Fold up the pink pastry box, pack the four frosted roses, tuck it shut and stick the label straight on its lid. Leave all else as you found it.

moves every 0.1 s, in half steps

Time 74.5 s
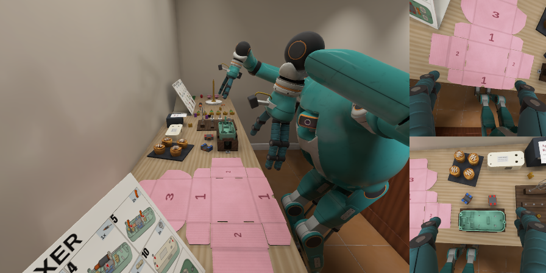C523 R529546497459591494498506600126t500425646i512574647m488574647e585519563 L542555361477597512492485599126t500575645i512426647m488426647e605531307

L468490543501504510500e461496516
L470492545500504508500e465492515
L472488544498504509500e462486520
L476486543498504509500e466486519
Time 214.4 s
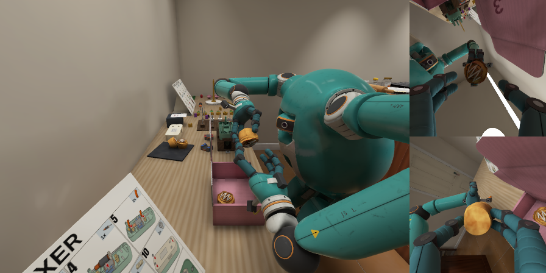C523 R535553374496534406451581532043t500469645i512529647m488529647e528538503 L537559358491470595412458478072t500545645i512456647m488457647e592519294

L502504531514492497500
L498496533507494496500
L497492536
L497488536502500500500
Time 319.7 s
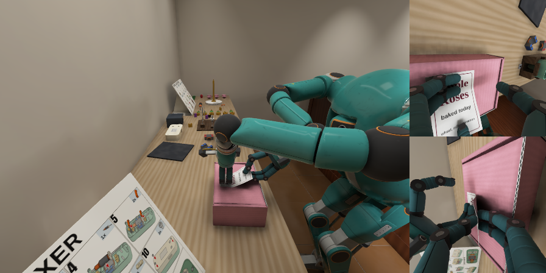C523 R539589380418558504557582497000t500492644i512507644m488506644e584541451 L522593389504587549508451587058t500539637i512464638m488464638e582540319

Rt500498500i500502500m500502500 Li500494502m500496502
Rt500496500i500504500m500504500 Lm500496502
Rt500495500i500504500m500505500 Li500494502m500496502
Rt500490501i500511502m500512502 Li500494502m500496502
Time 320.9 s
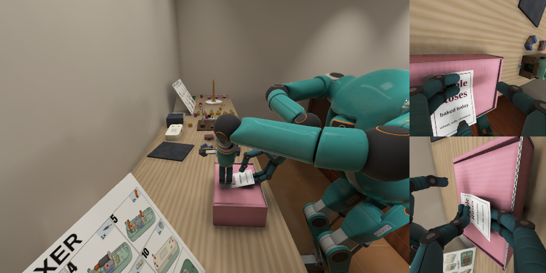C523 R539590380433574503574567496029t500478645i512522647m488526646e583541453 L522593389504587549508451587059t500539637i512463638m488462639e582539319

R524492496496498462500m500496500
R528490497497500472500m500497500 Li500492502m500495501
R535488499500500484500
R543484506
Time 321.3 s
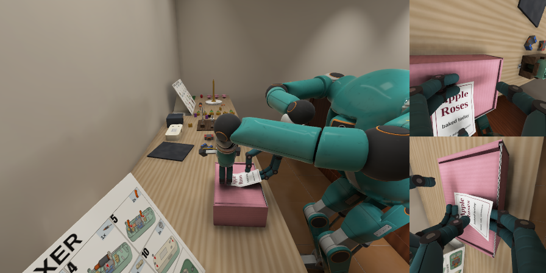C523 R545588379450587501587550496027t500478645i512523647m488522647e583540453 L522593389504587549508450586060t500539637i512462639m488462639e582539319

R549472521501500504500 L499512496
R551464537501502512500 Lm500496500
R553458544502502514500e490470535 Li500493501
R553456546502500516500e493442537
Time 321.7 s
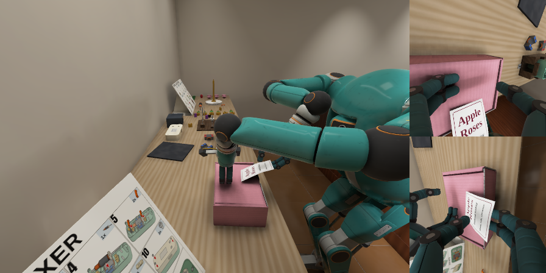C523 R557581386444583501583556496028t500478645i512525647m488521646e581536459 L522593389504587549508450586060t500539637i512462639m488461639e582539319

R554454548502500516500i500499500e500412531
R551458547502500514500e508402523
R533474531502502508500e509436510
Ri500499500e504476501
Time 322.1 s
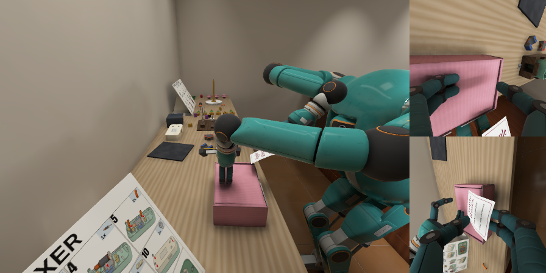C523 R567572395436577502576564496028t500478645i512524647m488521646e582519465 L522593389504587549508450586060t500539637i512462638m488461639e582540319

R498500500502500500500i500499500
Ri500499500 Lm500497501
R498500499500500500500i500499500 Li500493502
hold
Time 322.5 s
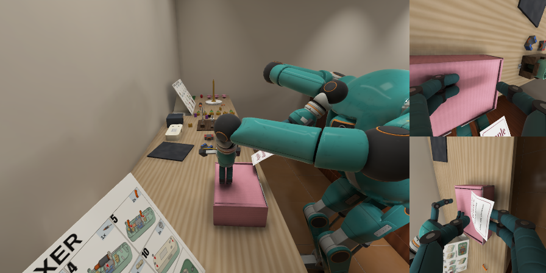C523 R567572395436577502576564496027t500478645i512523647m488521646e582518465 L522593389504587549508450586060t500539637i512462638m488461639e582540319

hold
hold
hold
hold
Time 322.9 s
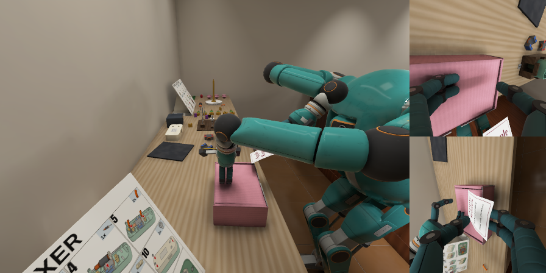C523 R567572395436576502576564496027t500478645i512523647m488521646e582518465 L522593389504587549508450586060t500539637i512462639m488462639e582540319

Lm500497500
hold
hold
Lm500498501
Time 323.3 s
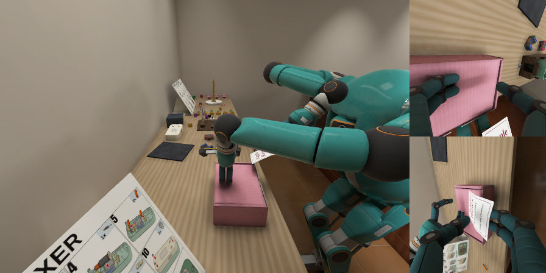C523 R567572395436577502576564496027t500478645i512523647m488521646e582518465 L522593389504587549508450586060t500539637i512462639m488461638e582540319

hold
L500498492
L499478482i500492502
R493500498 L497460466500500500500m500499500
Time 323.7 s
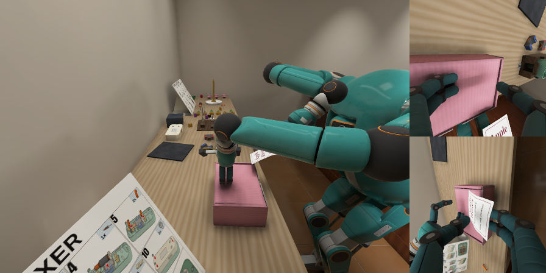C523 R566572395436577502577564496027t500478645i512523647m488521646e582518465 L522591388504587549508450587063t500539637i512457640m488460639e583539318

R488500493 L498454451498500500500i500502499m500501499
R483502490500498500500 L498460436496500499500i500506498m500502499
R478504487i500500501 L496466427494500500500
R471504485502498500500 L496470427494500501500
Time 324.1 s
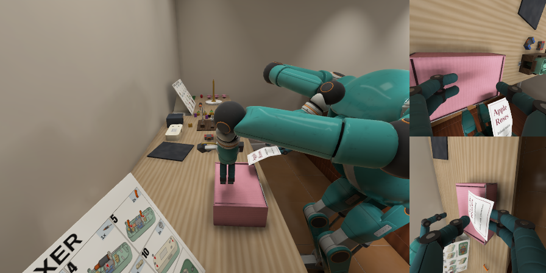C523 R563572393436577502577564497027t500478645i512523647m488521646e582519464 L521582375504588547508453588061t500539637i512460639m488461639e586534314

R469504483502496500500 L497474433494500501500i500502500
R468504481 L497476441494500500500
R464508480500496500500 L498480451
R460512479i500500499 L498486461496500499500
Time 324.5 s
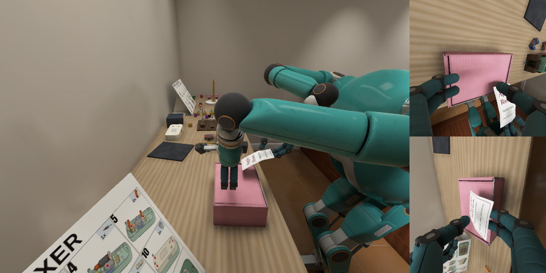C523 R556573389436577501577564499027t500478645i512523647m488521646e582520462 L521577361504590543508457590060t500539637i512462639m488462639e589531311

R457514478502496500500 L499490471
R457512476 L498492478498502500500
R456512474500496502500 L499492480
R454514475500494502500 L499492482498500500500
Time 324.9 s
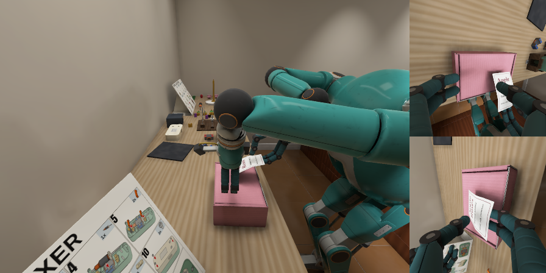C523 R546576384436577501577564502027t500478645i512523647m488521646e582523458 L520575356504591542508458590060t500539637i512462639m488462639e590530310

R454516475502494500500 L499492482
R464512480 L498496486498500500500
L500498492
hold
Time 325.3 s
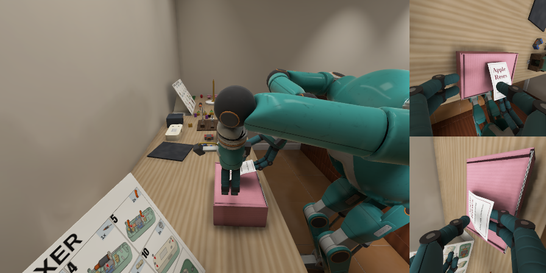C523 R539578380436577500577564505027t500478645i512523647m488521646e583525454 L520574353504591541508459591060t500539637i512462639m488462639e590529309

R500500502
hold
hold
L498502500
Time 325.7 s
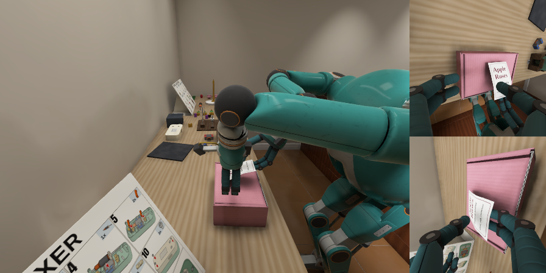C523 R539578380436577500577564505027t500478645i512523647m488521646e583525454 L520574353504591541508459591060t500539637i512462639m488462639e590529309

hold
L499502502
hold
L500502500
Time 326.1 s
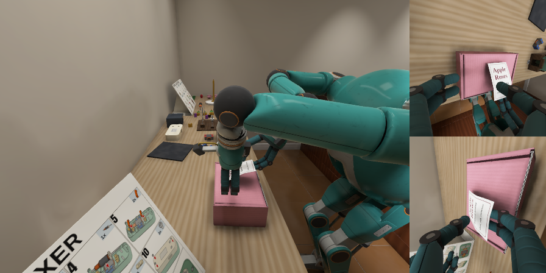C523 R539578380436577500577564505027t500478645i512523647m488521646e583525454 L520574353504591541508459591060t500539637i512462639m488462639e590529310

hold
R500502500
R494512500
R489522499500502500500
R491526498
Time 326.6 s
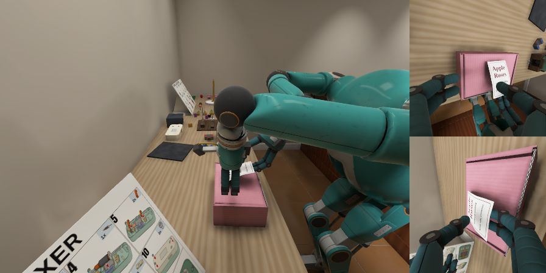C523 R538581380436577500577564504027t500478645i512523647m488521646e583527454 L520574353504591541508459591060t500539637i512462639m488462639e590529310

R500526498
R506526499
R508524500
R506522500
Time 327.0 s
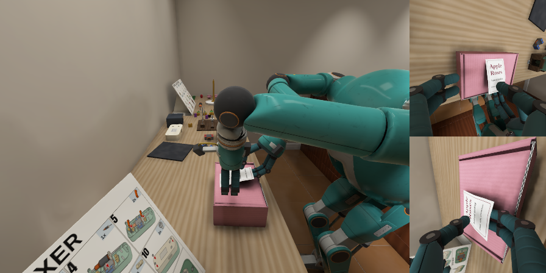C523 R538586380436577500577564504027t500478645i512523647m488521646e583530453 L520574353504591541508459591060t500539637i512462639m488462639e590529310

R506520500
R504514499
hold
R500500500
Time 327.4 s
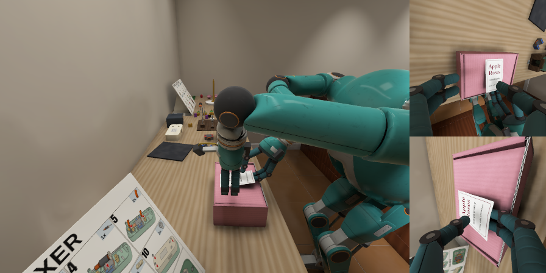C523 R539589380436577500577564504027t500478645i512523647m488521646e583532453 L520574353504591541508459591060t500539637i512462639m488462639e590529310

hold
L501502506
L503514536504500499500
L503528569508500498500e492512510
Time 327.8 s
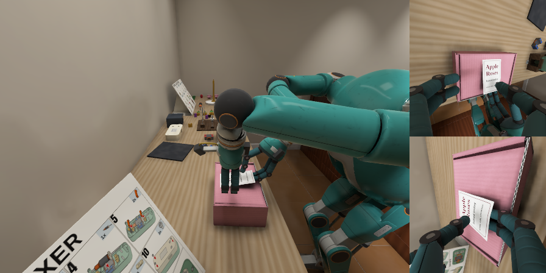C523 R539589380436577500577564504027t500478645i512523647m488521646e583531453 L521576358504590542508457590060t500539637i512462639m488462639e589530310

L505534585508500500500e487514514
L506534587508500500500e486516516
L507536583508500498500
Ri500501500 L505534577508500498500
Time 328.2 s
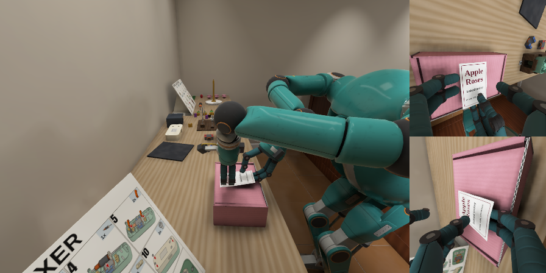C523 R539589380436577500577564504027t500478645i512523647m488521646e583532453 L522584377505588548508452587060t500539637i512462639m488462639e586534314

L505534567506500500500
L504534557
L503532545
L502530531
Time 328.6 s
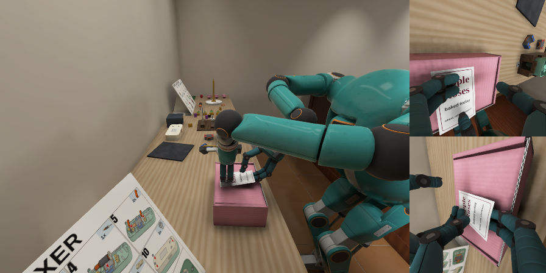C523 R539589380436577500577564504028t500478645i512524647m488521646e583531453 L523591388505587550508450586060t500539637i512462639m488462639e583538318

L500528515
Ri500499500 L501522506
L500512502
Li500498501
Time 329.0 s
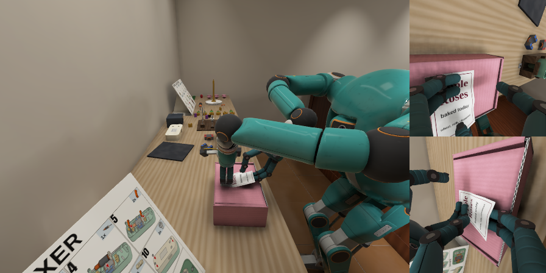C523 R539589380436577500577564504027t500478645i512523647m488521646e583531453 L523593389504587549508451587058t500539637i512464638m488463638e582540319

Li500497501
Li500496501m500498501
L500510500
L500510498i500495502m500498502
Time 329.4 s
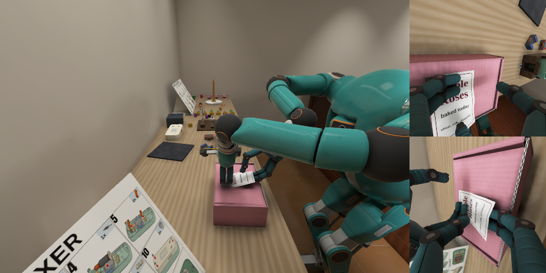C523 R539589380436577500577564504027t500478645i512523647m488521646e583532453 L523593389504587549508451587058t500539637i512464638m488463638e582540319

L499508494m500497502
L499508490i500494502
L498508484
L498508478i500492501m500495501
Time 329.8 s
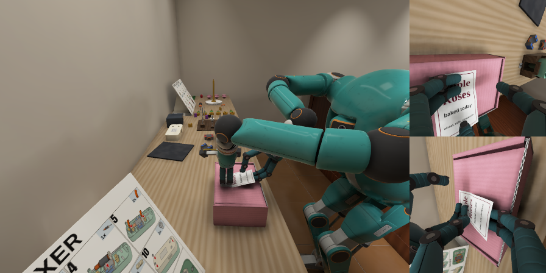C523 R539589380436577500577564504027t500478645i512523647m488521646e583531453 L522593388504587549509451586057t500539637i512465638m488465639e583540318

L497508474m500494501
L497510474i500491501
L498510476i500490501m500493501
L499510482i500490502
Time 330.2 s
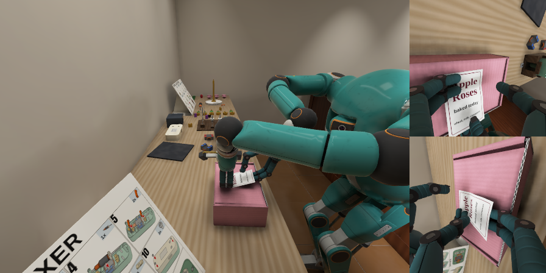C523 R539589380436577500577564504027t500478645i512523647m488521646e583531453 L522593384504587550509450586058t500539637i512465638m488464639e584540317

Li500489502m500492501
Lm500492501
Li500489502m500492501
L500510492i500488502m500492501
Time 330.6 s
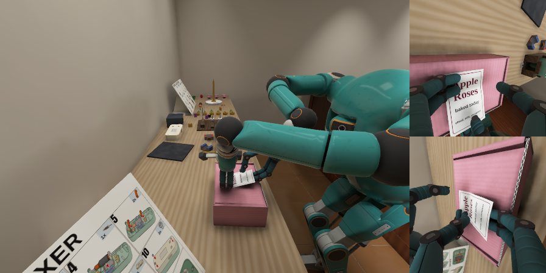C523 R539589380436577500577564504027t500478645i512523647m488521646e583531453 L522593384504587550509450586059t500539637i512464638m488463638e584540316

L500510485500498498500m500492501
Ri500501500 L499512480m500492501
L502512483501498498500i500488501m500492501
L504512491i500487501
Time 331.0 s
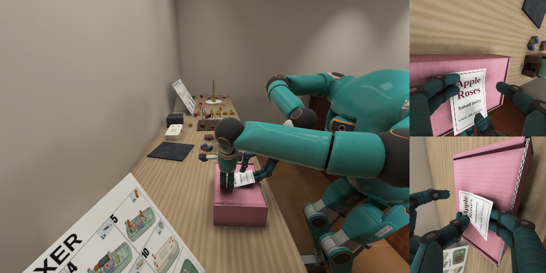C523 R539589380436577500577564504027t500478645i512523647m488521646e583531453 L522593382504587550508450586059t500539637i512463639m488462638e585540315

L503512505
L505512519499500496500
L506512531
L506514538m500497501
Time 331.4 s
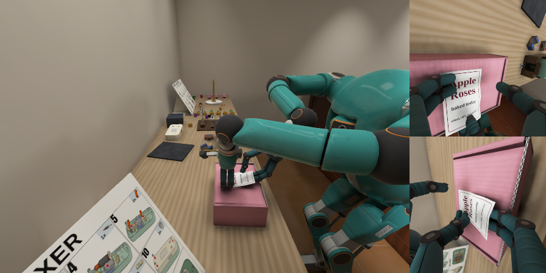C523 R540589379436577500577564504027t500478645i512523647m488521647e583531453 L523592386504587549507451587066t500539637i512456638m488457639e584539317

L506514540i500495502m500499501
L506512540i500497502m500501501
L506512540i500499503m500502501
L505510536i500500503m500503501
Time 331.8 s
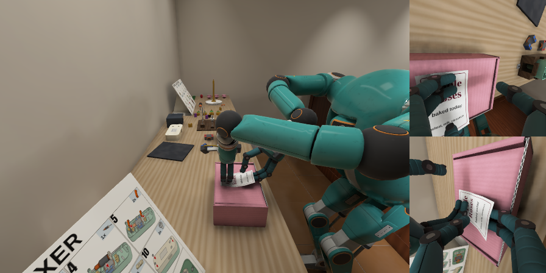C523 R539589380436577500577564504028t500478645i512523647m488521647e583532453 L523592393504587548507451587064t500539637i512457638m488458639e582540320

L507510527i500500503m500503501
Ri500500501 L508510515i500500502m500503500
L507510494i500500502m500503499
L503510479
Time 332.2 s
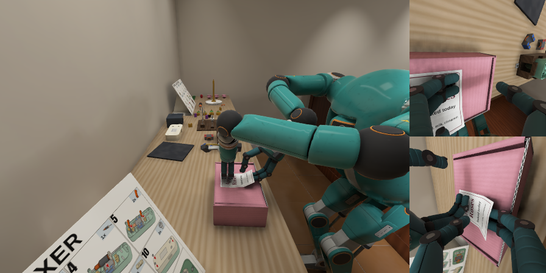C523 R539589380436577500577564504028t500478645i512523647m488521647e583531453 L524593395504587549507451587060t500539637i512463640m488462639e581540321

Ri500499500 L501508471i500498501m500501499
L500508469i500495501
L500508477i500493501
hold
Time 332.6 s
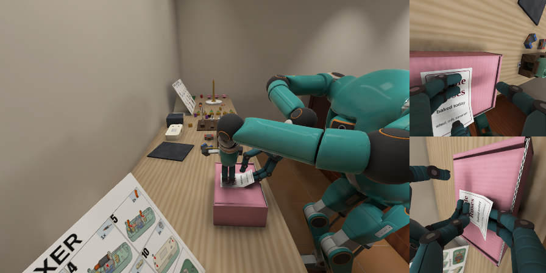C523 R539589380436577500577564504027t500478645i512523647m488521647e583531453 L524593391505587550507450586058t500539637i512466639m488463638e583540318

Ri500499499 Li500491500
Lm500498500
Ri500500499 Li500490500
L499508496
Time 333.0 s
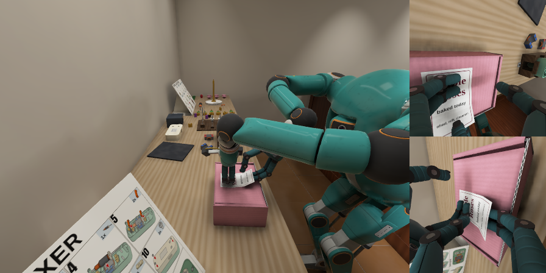C523 R539589380436577500577564504027t500478645i512522646m488521647e583531453 L524593391505587550507450586059t500539637i512464638m488463638e583540318

L499510496i500490501
L499512496i500490501
L499514496i500489501m500497501
R504504499
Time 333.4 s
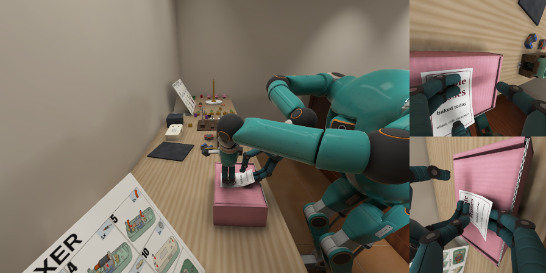C523 R539589380436577500577564504027t500478645i512522646m488521647e583531453 L524593391504587550507450586059t500539637i512464638m488463638e583540318

R508506498500500498500i500501500 Li500488501
R510506498499500490500
R512504497499500482500
R514502498498500478500 Li500487502m500496501
